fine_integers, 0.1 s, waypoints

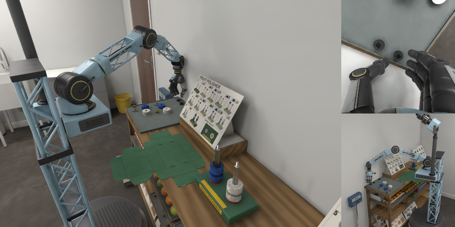R 876 301 73, -1 -1 -100, -20 98 0, 45, tips 0 -36 176, 30 33 178, 0 33 178, -30 33 178. Base. Camera -86 -1053 740, 48 75 -45, 83 -56 -5
87641,30104,7318,3149,-31189,87,4520,0,-3562,17629,3034,3295,17781,0,3288,17803,-3034,3263,17787,0,0,0

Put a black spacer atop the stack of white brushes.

87654,30122,6693,3149,-31195,82,4580,0,-3493,17621,3034,3257,17787,0,3276,17810,-3034,3190,17769,5,-6,2
